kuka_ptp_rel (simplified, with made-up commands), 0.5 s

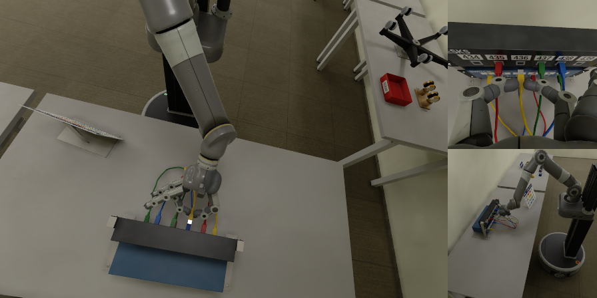R joints 3 47 32 109 75 -50 48, 732 171 154, 72 -12 -68, -13 -99 4, 6, tips 0 -18 158, 30 126 155, 0 12 160, -30 128 154. Torso joints 767. Base. Camera 801 163 820, -42 12 -90, -11 98 18

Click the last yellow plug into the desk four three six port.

PTP_REL {A1 -0.08, A2 0.97, A3 -0.25, A4 -1.34, A5 -0.14, A6 0.32, A7 -0.71}
GRIP(0.0)
